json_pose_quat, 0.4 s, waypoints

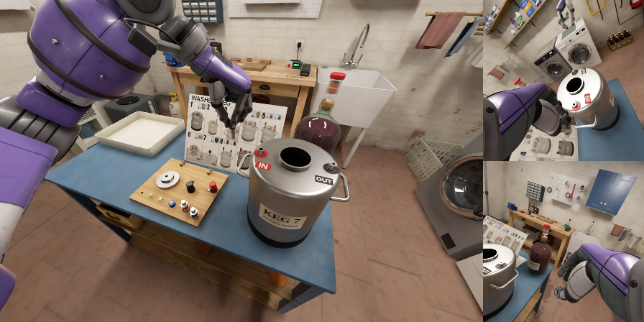R 436 -314 392, 17 32 -93, 97 10 21, 20, tips 15 29 125, 24 64 125, 6 64 125, -10 40 66. L 471 148 346, 8 6 -99, -42 91 2, 0, tips 15 -40 124, 23 -48 125, 6 -55 125, -10 -42 57. Base. Head 18 43. Camera 176 26 522, 70 23 -68, 32 -95 0
{"right": {"position": [0.436, -0.314, 0.392], "rotation": [0.041, -0.647, -0.740, -0.180], "gripper": 0.020, "thumb": [0.015, 0.029, 0.125], "index": [0.024, 0.064, 0.125], "middle": [0.006, 0.064, 0.125], "ring": [-0.010, 0.040, 0.066]}, "left": {"position": [0.471, 0.148, 0.346], "rotation": [0.047, -0.216, 0.975, 0.019], "gripper": 0.000, "thumb": [0.015, -0.040, 0.124], "index": [0.023, -0.048, 0.125], "middle": [0.006, -0.055, 0.125], "ring": [-0.010, -0.042, 0.057]}, "base": [0.000, 0.000, 0.000], "head": [0.322, 0.743]}

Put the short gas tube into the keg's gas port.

{"right": {"position": [0.435, -0.314, 0.392], "rotation": [0.041, -0.646, -0.740, -0.180], "index": [0.023, 0.065, 0.125]}, "left": {"position": [0.486, 0.083, 0.335], "rotation": [0.055, -0.147, 0.987, 0.019], "thumb": [0.014, -0.045, 0.122], "index": [0.024, -0.052, 0.126], "middle": [0.006, -0.050, 0.122], "ring": [-0.010, -0.042, 0.058]}}
